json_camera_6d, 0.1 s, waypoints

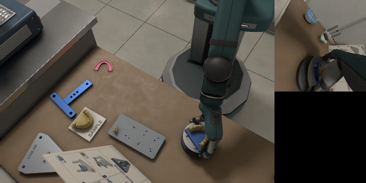R 192 146 783, -28 55 78, 19 83 -52, 96, tips 11 -15 122, 20 105 124, 5 93 127. Camera 797, -9 -52 -85
{"arm": {"position": [0.192, 0.146, 0.783], "rotation": [0.941, -0.001, 0.339, 0.189, 0.833, -0.520], "gripper": 0.096, "thumb": [0.011, -0.015, 0.122], "index": [0.020, 0.105, 0.124], "middle": [0.005, 0.093, 0.127]}}

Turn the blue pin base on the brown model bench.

{"arm": {"position": [0.188, 0.146, 0.785], "rotation": [0.940, 0.006, 0.340, 0.184, 0.832, -0.524], "gripper": 0.096, "thumb": [0.013, -0.025, 0.116], "index": [0.021, 0.121, 0.114], "middle": [0.005, 0.117, 0.119]}}
